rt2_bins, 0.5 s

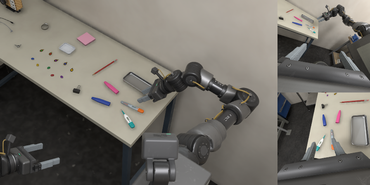R 435 -508 945, 64 29 -71, 28 -95 -13, 52. L 486 19 1093, -31 -86 -41, -92 16 35, 110. Camera -122 399 2280, 34 -53 -78, -81 -59 5

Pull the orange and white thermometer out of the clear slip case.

0 135 114 78 101 151 106 135 128 128 128 128 128 128 0
